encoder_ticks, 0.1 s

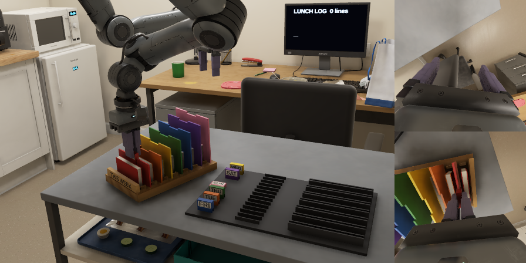R joints 49 6 -117 103 -70 -46 83, 142 -8 946, 0 0 -100, -96 -27 0, 11. L joints 23 4 11 75 0 -99 -11, 554 350 1047, 0 0 -100, 0 100 0, 94. Torso joints 689. Base. Camera -128 -1056 1410, 38 85 -36, 91 -42 -4
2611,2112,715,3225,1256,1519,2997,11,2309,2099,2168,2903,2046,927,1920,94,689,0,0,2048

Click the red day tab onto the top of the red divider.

2611,2113,714,3225,1257,1519,2996,24,2310,2099,2168,2903,2046,927,1920,94,690,0,0,2048
